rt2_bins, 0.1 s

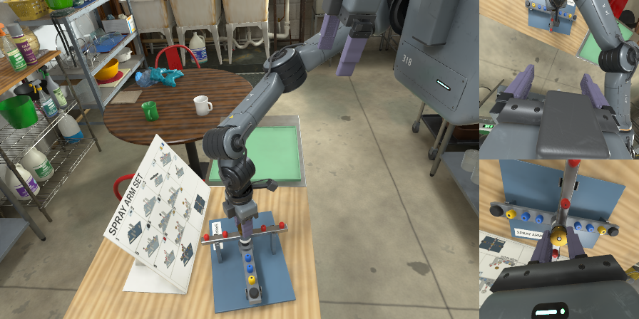R 516 28 993, 0 0 -100, -37 93 0, 31. L 306 25 1454, 15 -13 -98, 1 -99 13, 94. Base. Camera 538 587 1687, -4 -78 -63, -99 12 -8

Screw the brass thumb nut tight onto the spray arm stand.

0 128 128 128 128 128 128 187 128 128 128 128 128 128 0 128 128 128
